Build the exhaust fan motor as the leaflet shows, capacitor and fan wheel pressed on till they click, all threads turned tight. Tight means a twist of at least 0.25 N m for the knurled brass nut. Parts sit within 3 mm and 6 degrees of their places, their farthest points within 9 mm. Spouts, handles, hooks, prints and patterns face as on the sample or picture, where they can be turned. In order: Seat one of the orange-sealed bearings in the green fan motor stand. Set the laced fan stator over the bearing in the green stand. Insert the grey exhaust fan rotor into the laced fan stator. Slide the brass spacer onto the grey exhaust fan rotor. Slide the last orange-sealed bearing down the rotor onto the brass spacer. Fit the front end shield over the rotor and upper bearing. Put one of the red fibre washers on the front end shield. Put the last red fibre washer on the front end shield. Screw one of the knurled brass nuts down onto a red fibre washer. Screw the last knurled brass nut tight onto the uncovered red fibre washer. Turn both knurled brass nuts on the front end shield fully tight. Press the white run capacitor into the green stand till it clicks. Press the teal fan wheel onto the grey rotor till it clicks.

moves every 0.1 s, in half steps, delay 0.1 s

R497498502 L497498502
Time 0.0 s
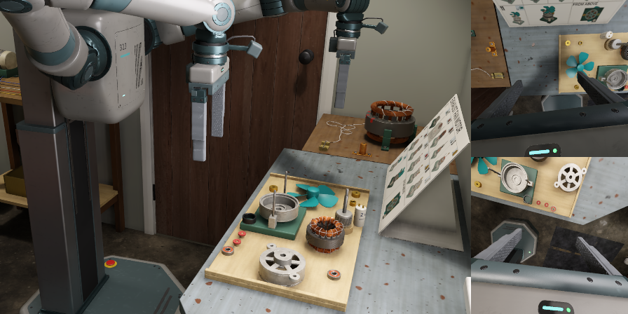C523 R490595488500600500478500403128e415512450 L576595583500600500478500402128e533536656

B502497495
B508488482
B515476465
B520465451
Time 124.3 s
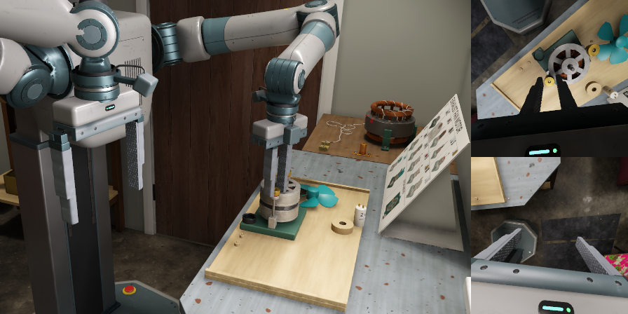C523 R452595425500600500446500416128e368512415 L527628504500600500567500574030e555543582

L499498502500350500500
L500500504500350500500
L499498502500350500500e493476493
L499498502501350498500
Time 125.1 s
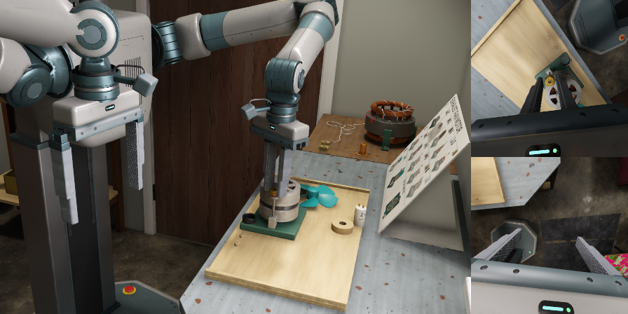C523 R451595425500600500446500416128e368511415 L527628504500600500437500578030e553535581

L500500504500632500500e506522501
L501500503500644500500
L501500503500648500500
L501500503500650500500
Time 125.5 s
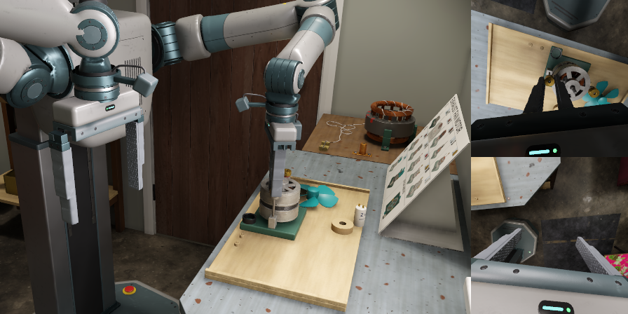C523 R451595425500600500446500416128e368512415 L527628504500600500502500600022e554538582

L501500503499652502500
L501500503499652502500e504520500
L501500503499652502500
L501500503500652500500
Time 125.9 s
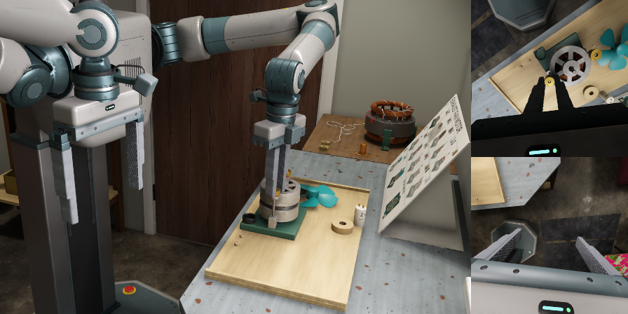C523 R452595425500600500446500416128e368512415 L527628504500600501575500566022e555543582

L501500503500646500500
L500500504500622500500
L501498503500500500500
hold
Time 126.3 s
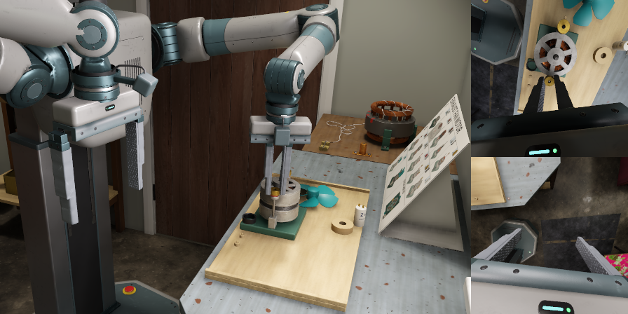C523 R451595425500600500446500416128e368512415 L527628504500600501600500500022e556545582

hold
hold
hold
L499498502500500500500
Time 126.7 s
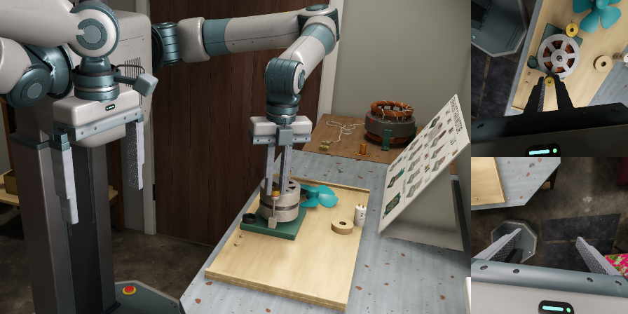C523 R451595425500600500446500416128e368512415 L527628504500600501598500519022e556545582

L499498502498528499500e499500497
L501498503498560499500
L501498503500586500500
L501498503500594500500
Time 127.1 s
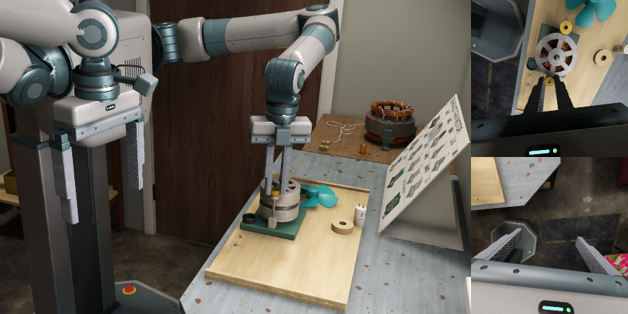C523 R452595425500600500446500416128e369512415 L527628504500600500600500502022e556545582

L501498503500572500500
hold
hold
hold
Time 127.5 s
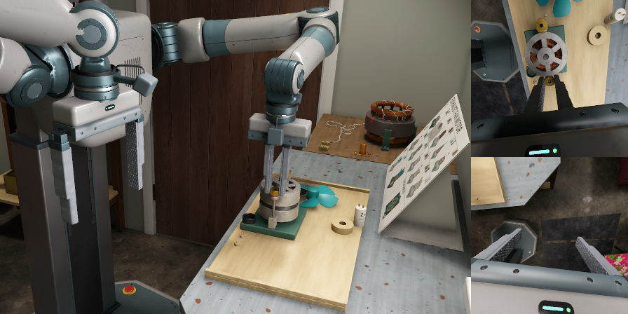C523 R451595425500600500446500416128e368512415 L527628504500600501594500467022e556547582

hold
hold
L499498502500548500500e499502497
L499498502500592500500
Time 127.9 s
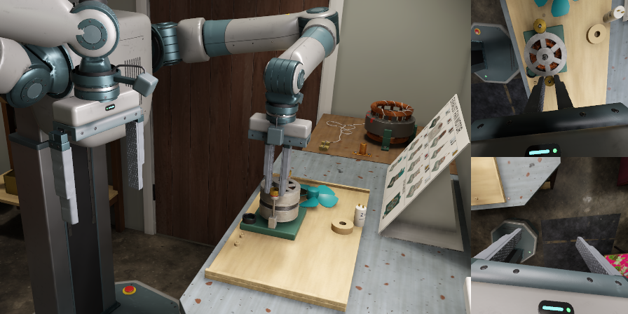C523 R451595425500600500446500416128e368512415 L527628504500600501594500465022e556547583

L499498502500628500500
L501498503500636500500
L501500503500604500500e502508501
hold
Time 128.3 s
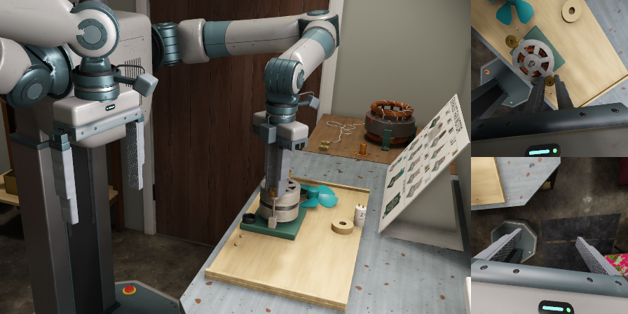C523 R452595425500600500446500416128e368512415 L528628504500600501554500416022e556549583

hold
hold
hold
hold
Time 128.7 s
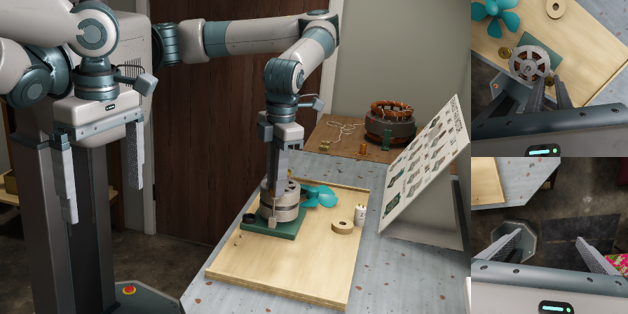C523 R452595425500600500446500416128e368512415 L528628504501600500539500408022e556549583

L499498502500502500510
hold
hold
hold
L498494503
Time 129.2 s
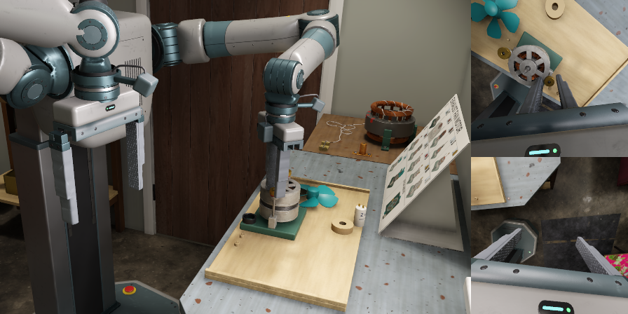C523 R452595425500600500446500416128e368512415 L528628504501600500539500408032e556549582

L500478504
L502458508499496502500
L506440518499476502500
L509434531499450502500
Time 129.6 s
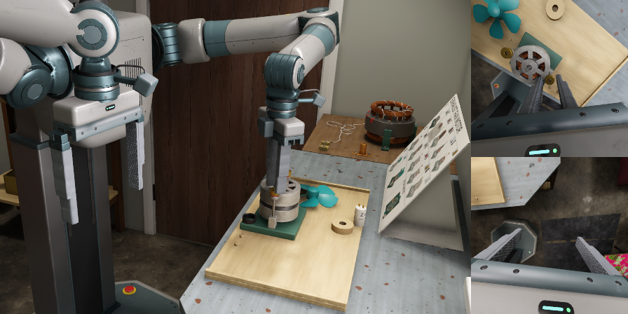C523 R452595425500600500446500416128e368512415 L528624504500600500540500408032e556547583

L514444546499420502500
L517460556499400502500
L521480568500390500500e504474569
L525496577500386500500e504480576
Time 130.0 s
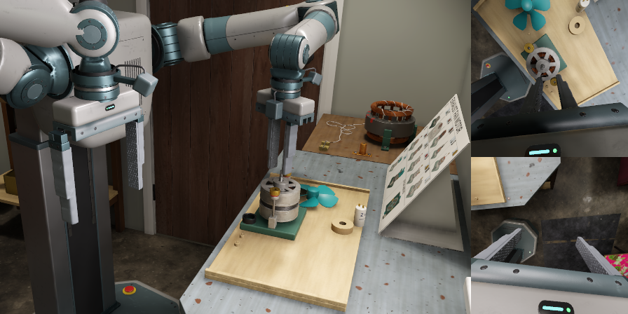C523 R451595425500600500446500416128e368512415 L530616511500600499574500433032e557542591

L529512586500384500500e505492583
L528524588500386500500e505504586
L524540579500404500500e505518571
L520552562500428500500e506526555
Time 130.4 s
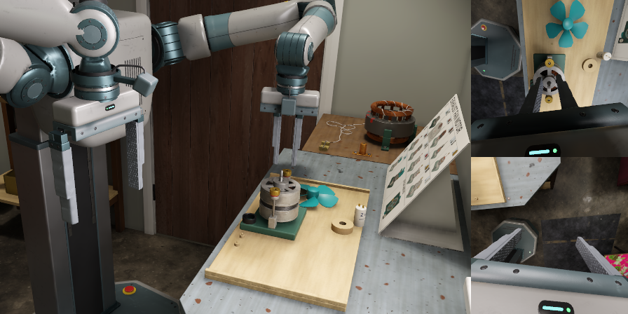C523 R452595425500600500446500416128e368512415 L535618524500600499600500490032e557539604

L512554541502456501500e506528532
L505548522e506528513
L501534510e503516502
L500518504500498500468e502512497
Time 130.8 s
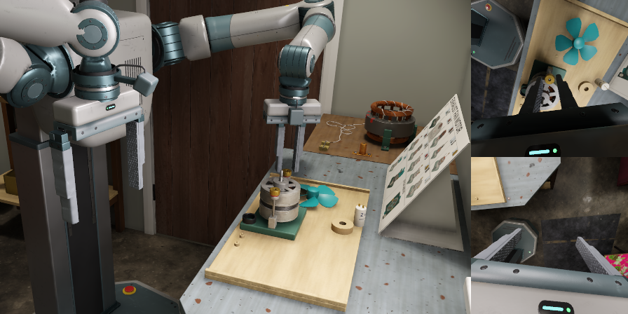C523 R452595425500600500446500416128e368512415 L537627530500600500599500515032e558543611

hold
hold
hold
L499500502500506500500
L499500502500540500500
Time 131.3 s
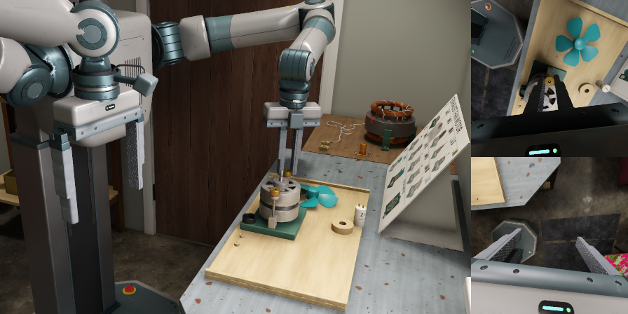C523 R452595425500600500446500416128e368512415 L537628530500600500599500516022e558544611

L499500502500580500500
L499500502500612500500e503512499
L499500502500626500500
L499500502500632500500
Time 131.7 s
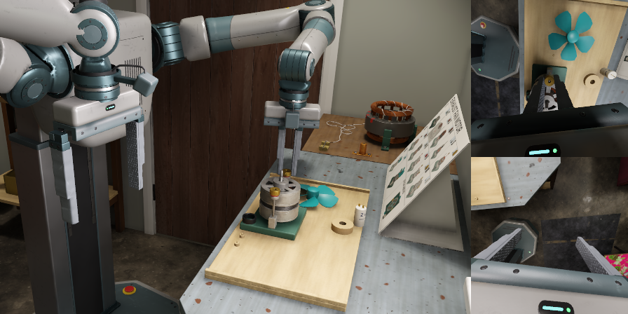C523 R452595425500600500446500416128e368512415 L537628530500600500599500483022e559546611

L499500502500636500500e503514502
L499500502499636502500
L499500502499636502500e502508501
L499500502500636500500
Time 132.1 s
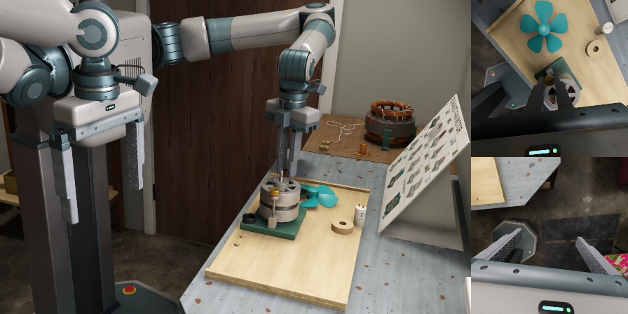C523 R452595425500600500446500416128e368512415 L537628530500600500563500422022e559547611

L501500503500636500500
L499500502500636500500
L499500502500636500500e502512497
L499500502500636500500
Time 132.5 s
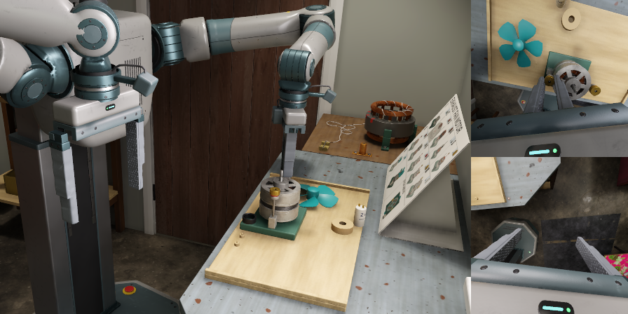C523 R452595425500600500446500416128e368512415 L537628530500600500494500400022e559549611

L499500502500632500500e501504498
L499500502500608500500
L499500502500582500500
L498500503500562500500
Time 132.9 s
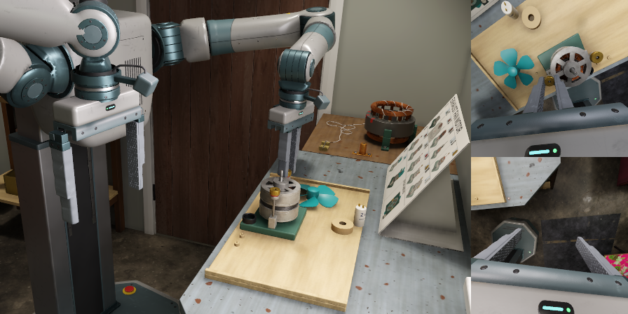C523 R452595425500600500446500416128e368512415 L537628530500600500431500428022e559550611

L498500503500552500500
L499500502500548500500
L499500502500544500500
L499498502500532500500
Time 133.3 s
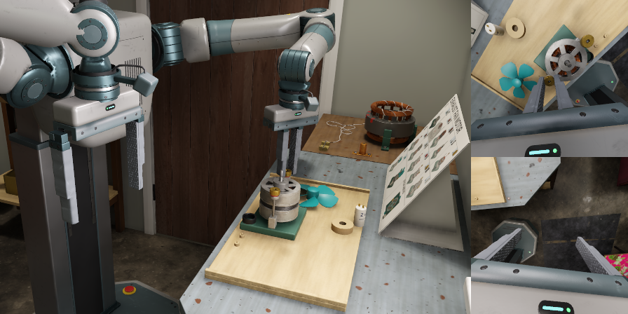C523 R452595425500600500446500416128e368512415 L537628530500600501412500452022e559551611

hold
hold
hold
hold
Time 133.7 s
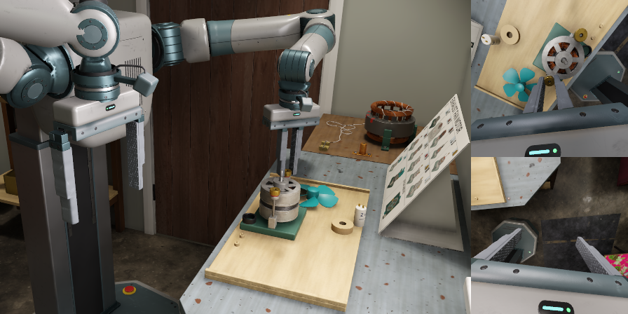C523 R452595425500600500446500416128e368512415 L537628530500600501407500464022e559551611

hold
L499498502500456500510
L499498502500410500508e499494497
L499498502500372500500
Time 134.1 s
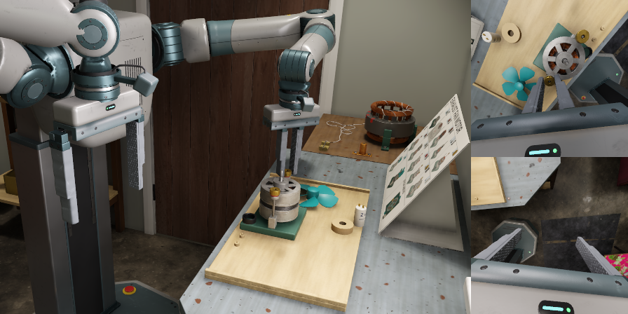C523 R452595425500600500446500416128e368512415 L537628530500600501411500454032e559551611

L499498502498364499500e498488499
L499500502498398499500
L499500502500440500500
hold
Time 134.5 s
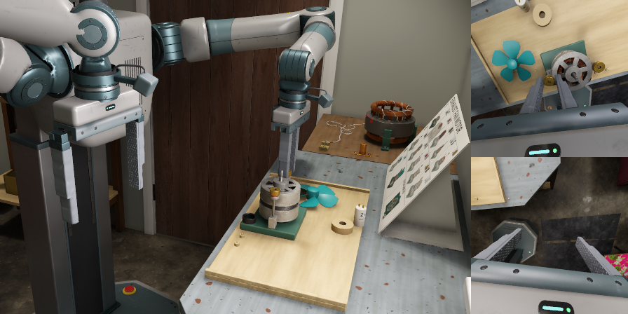C523 R452595425500600500446500416128e368512415 L537628530500600500457500410030e559549611

L499498502500492500470
hold
hold
hold
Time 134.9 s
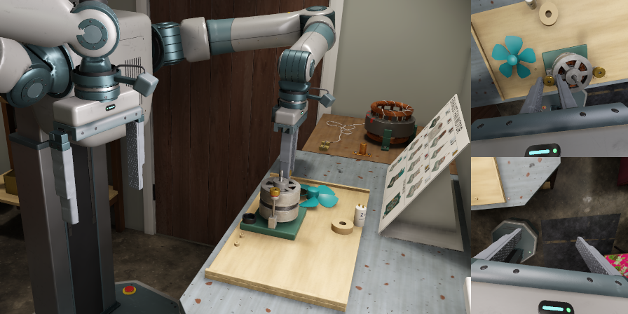C523 R452595425500600500446500416128e368511415 L537628530500600501463500407030e559549611

hold
hold
L499498502500506500500
L499498502500534500500
L499498502500568500500
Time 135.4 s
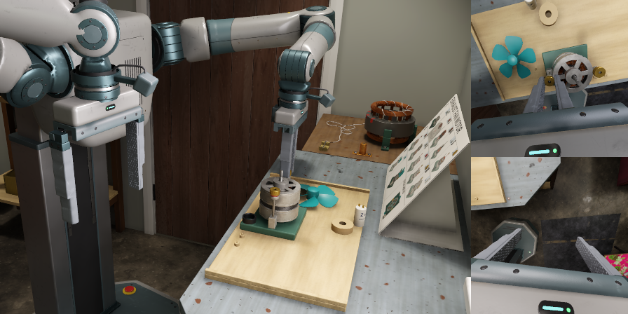C523 R452595425500600500446500416128e368512415 L537628530500600501462500408022e559549611

L499500502500596500500e501506498
L499500502500602500500
L499500502500578500500
L498500503500546500500
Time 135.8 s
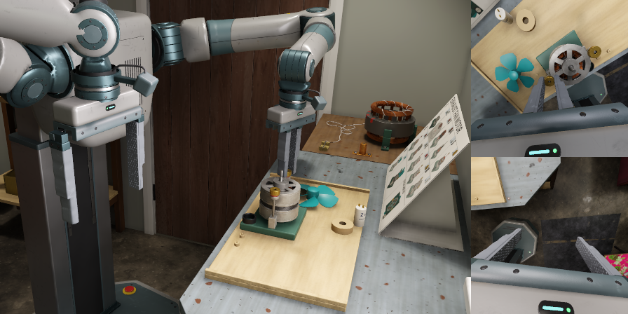C523 R452595425500600500446500416128e368512415 L537628530500600501424500435022e559550611

hold
hold
hold
hold
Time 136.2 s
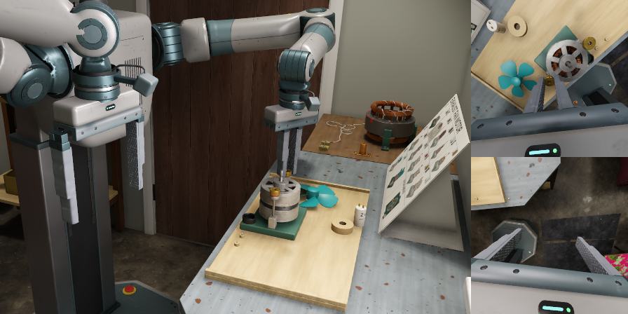C523 R452595425500600500446500416128e368512415 L537628530500600501416500445022e559550611

L499498502500502500510
hold
hold
hold
L499494502
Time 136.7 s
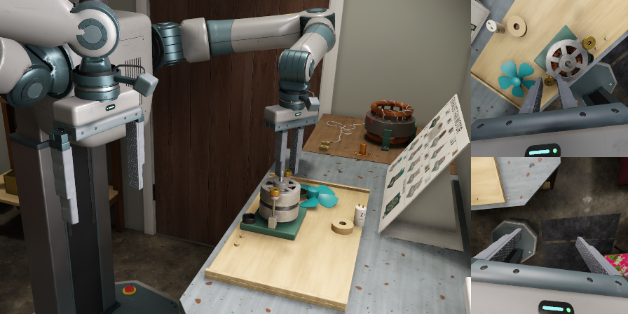C523 R452595425500600500446500416128e368512415 L537628530500600501416500446032e559551611

L499476502
L498452499
L495430490499488502500
L490422475499468502500
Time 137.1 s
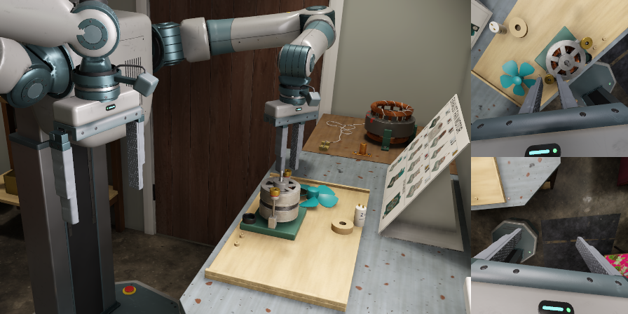C523 R452595425500600500446500416128e368512415 L537624530500600501416500446032e559549611

L481432455500436500500e491448454
L475452435500406500500e490452430
L469474417500386500500e486458409
L465490405500376500500
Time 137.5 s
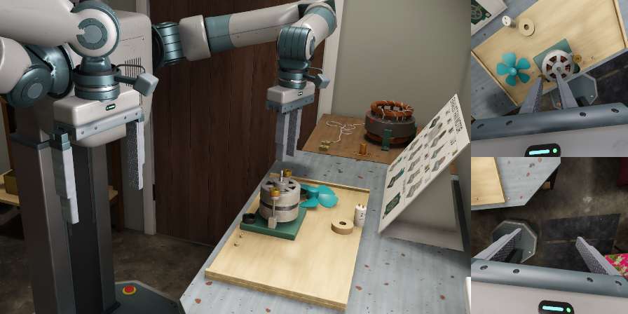C523 R452595425500600500446500416128e368512415 L534614522499600500441500420032e558542605

L466506408498374499500
L469522417498382499500
L477546439498412499500
L484568462498446499500e497526448
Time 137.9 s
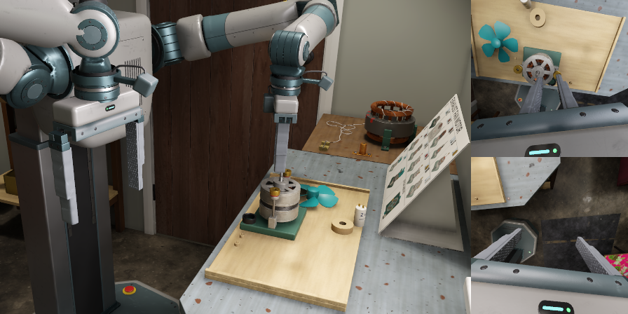C523 R452595425500600500446500416128e368512415 L529616508500600500503500400032e555537590

L491574480
L495564492
L498540499
L499520502499498502468
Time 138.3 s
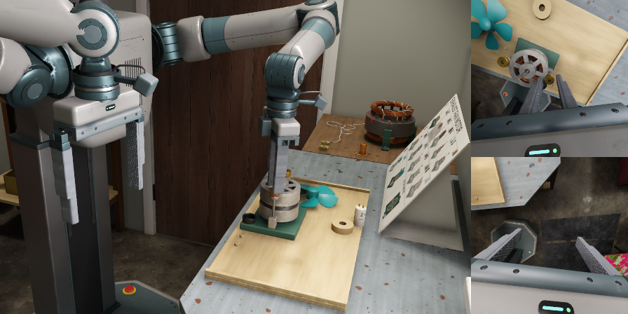C523 R452595425500600500446500416128e368512415 L527627504500600500520500402032e555542583

hold
L500500504500500500500
hold
L499500502500504500500
L499500502500530500500
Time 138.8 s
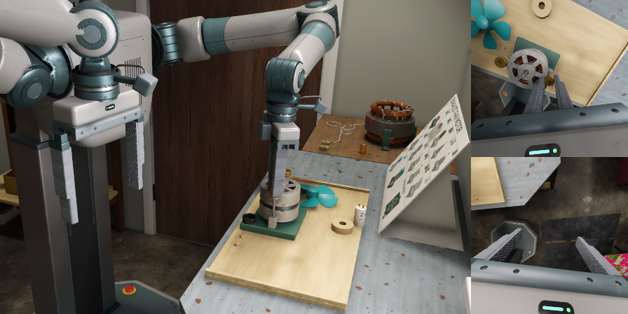C523 R451595425500600500446500416128e368512415 L527628504500600500520500402022e555543582

L499500502500558500500
L501500503498580499500
L501500503498588499500
L499500502500568500500
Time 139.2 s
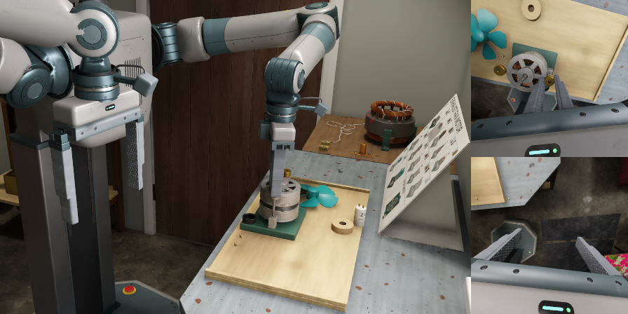C523 R452595425500600500446500416128e368512415 L527628504500600500498500400022e556545582

hold
hold
hold
hold
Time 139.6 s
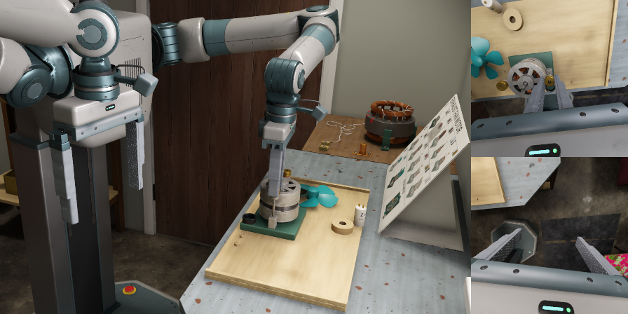C523 R452595425500600500446500416128e368512415 L527628504500600500470500405022e556546582

hold
L499500502499502502510
Le500498500
hold
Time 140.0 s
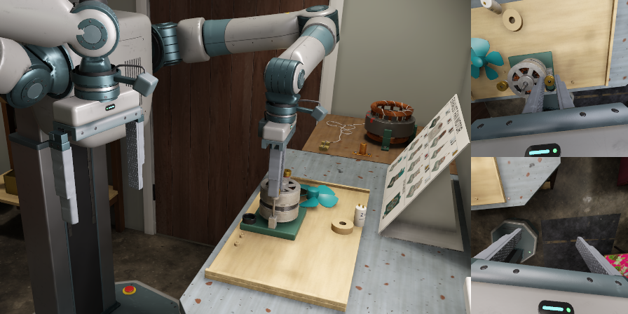C523 R452595425500600500446500416128e368512415 L527628504499600500469500405032e556546582

hold
L500494504
L504476505
L508456505498496499507
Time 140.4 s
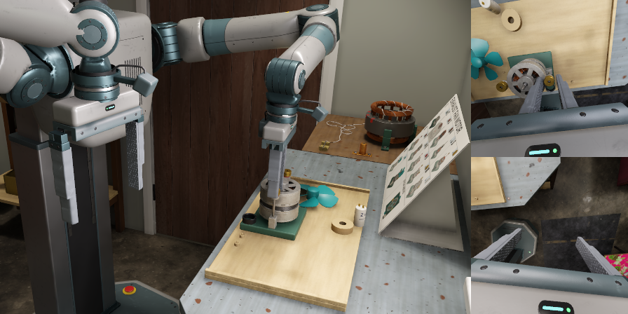C523 R452595425500600500446500416128e368512415 L527628504499600500468500405032e556545583

L525442509498476499500
L541438514500450500500
L558450517500420500500
L570466520500396500500e499472532
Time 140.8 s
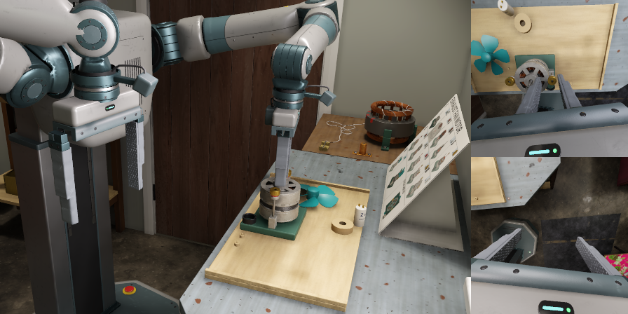C523 R451595425500600500446500416128e368512415 L532620505499600499484499401039e556541585

L580488524500384500500
L590500526500378500500
L600514529501378498500
L610524531501378498500
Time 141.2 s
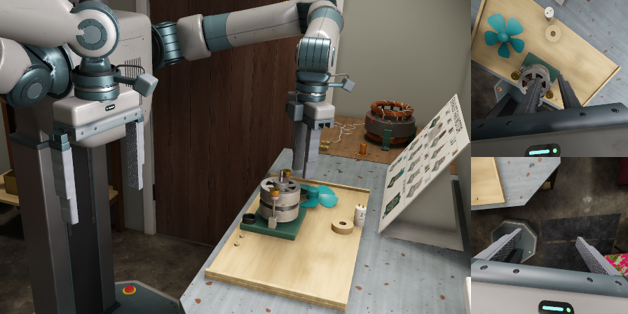C523 R452595425500600500446500416128e368512415 L545618508499600500545500411039e556538591

L616534533501380498500e507516526
L621542533498380499500e508520521
L616548533498380499500e507522511
L609552530499380497500
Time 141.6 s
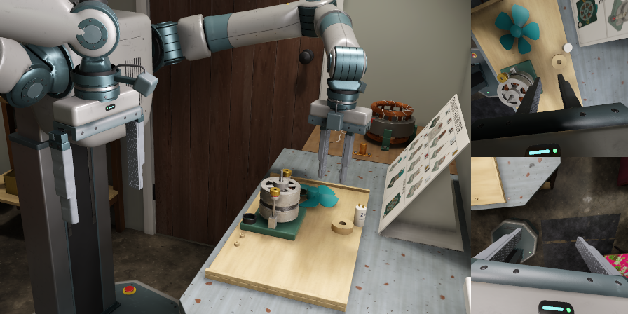C523 R452595425500600500446500416128e368512415 L563623512499600500591500459039e557540596

L596558527499386497500
L584562524501398498500
L561562519501428498500
L539556513
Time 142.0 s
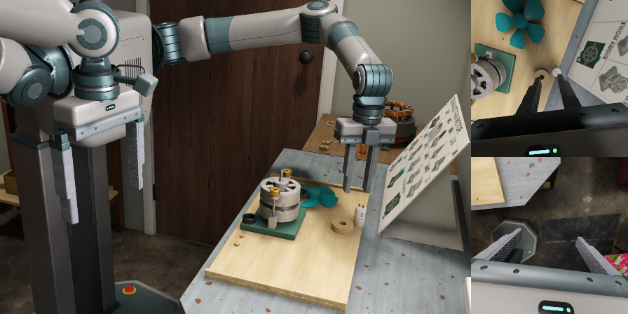C523 R452595425500600500446500416128e368512415 L579633516500600500598500519039e558545597

L519538507499484497500
hold
hold
hold
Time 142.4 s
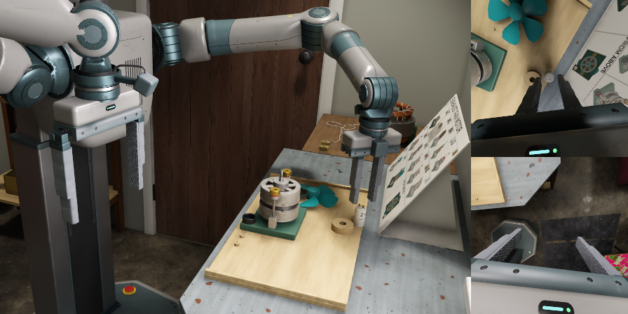C523 R452595425500600500446500416128e368512415 L582639517500600500595500530039e559549597

hold
L499516502
L497532501
L497548501
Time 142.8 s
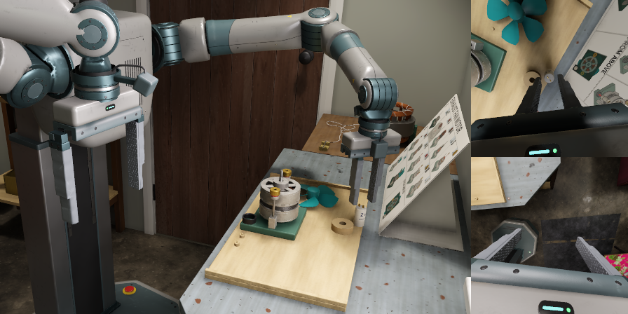C523 R452595425500600500446500416128e368512415 L582640517501600500595499530039e559549597

L497554501
L499544502
L498528503
L499512502
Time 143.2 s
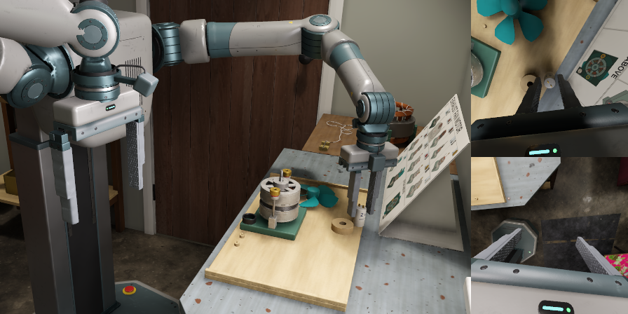C523 R452595425500600500446500416128e368512415 L582648517500600500595499530039e559554595

L499504502500500500481
L499500502
hold
hold
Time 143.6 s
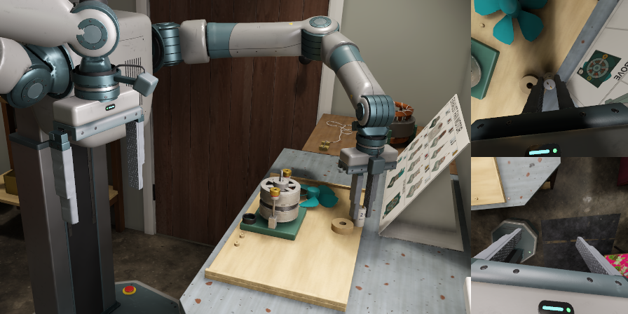C523 R452595425500600500446500416128e368512415 L582649517500600500595499530025e559555595

L501494503
L501476503498500499493
L499450502498500499504
L487416501500502500500e494452506
L472390499500506500500e491436506
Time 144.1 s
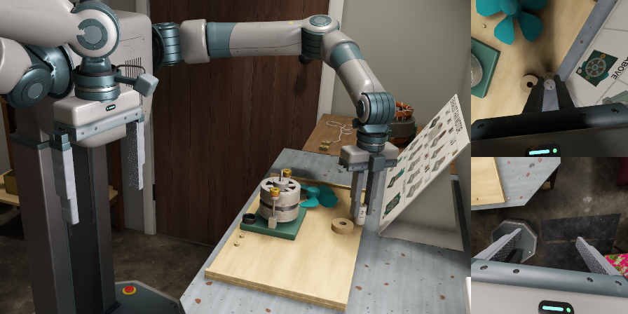C523 R452595425500600500446500416128e368512415 L582647517501600500595499530024e559553596

L446382497501520503500
L422388493501536503500
L397406492501548503500
L381422490501554503500
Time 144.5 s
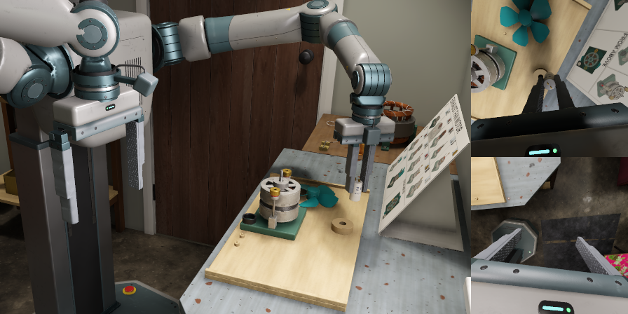C523 R452595425500600500446500416128e368512415 L576629516500600500598500521025e558543598

L370434489501556503500
L364444488502556501500
L361448489500558500500e486460477
L359452488500558500500e484460469
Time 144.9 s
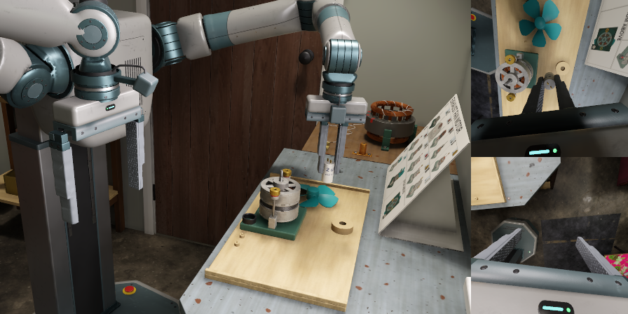C523 R452595425500600500446500416128e368512415 L556618514500600500600500491025e556536598

L359456488501562503500e484464462
L359466488501566503500
L368490488501570503500
L383518491501568503500
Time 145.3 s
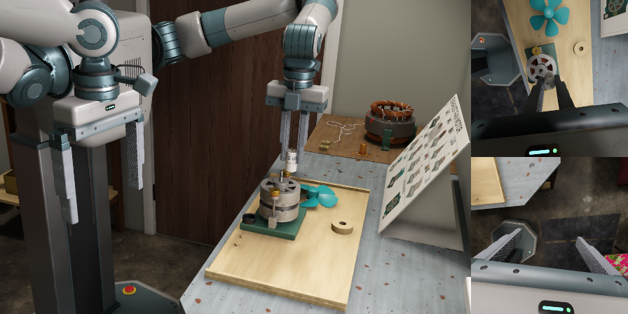C523 R451595425500600500446500416128e368512415 L534611512500600500591500458025e553529593

L405554493499558502500
L428588495499544502500
L453612499e508566453
L473622502e510570461
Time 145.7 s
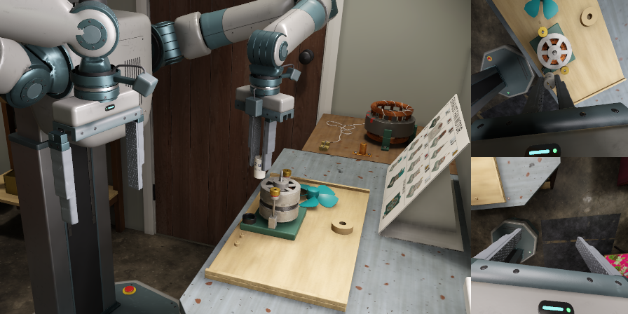C523 R451595425500600500446500416128e369512415 L517617510500600500572500431025e553532585

L487608501
L493584503
L498552503
hold
